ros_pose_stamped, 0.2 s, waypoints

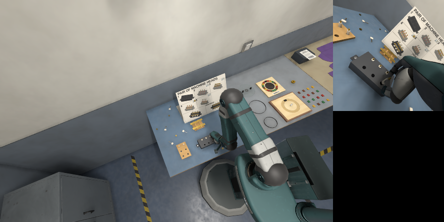R 162 -295 55, 0 0 -100, 28 -96 0, 0, tips 18 35 106, 19 55 108, 6 44 63. Base. Camera 409 46 1205, 6 -50 -87, -98 12 -13
pose: {position: {x: 0.1617, y: -0.2948, z: 0.0552}, orientation: {x: 0.990, y: 0.143, z: -0.001, w: 0.001}}
gripper: {position: 0.0000}
thumb: {thumb_x: 0.0178, thumb_y: 0.0348, thumb_z: 0.1059}
index: {index_x: 0.0190, index_y: 0.0550, index_z: 0.1082}
middle: {middle_x: 0.0063, middle_y: 0.0444, middle_z: 0.0633}
base: {forward: 0.0000, left: 0.0000, turn_left: 0.000}

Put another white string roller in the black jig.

pose: {position: {x: 0.1617, y: -0.2948, z: 0.0512}, orientation: {x: 0.989, y: 0.149, z: -0.001, w: 0.000}}
gripper: {position: 0.0009}
thumb: {thumb_x: 0.0181, thumb_y: 0.0395, thumb_z: 0.1037}
index: {index_x: 0.0199, index_y: 0.0496, index_z: 0.1054}
middle: {middle_x: 0.0063, middle_y: 0.0444, middle_z: 0.0632}
base: {forward: -0.0003, left: 0.0000, turn_left: 0.001}
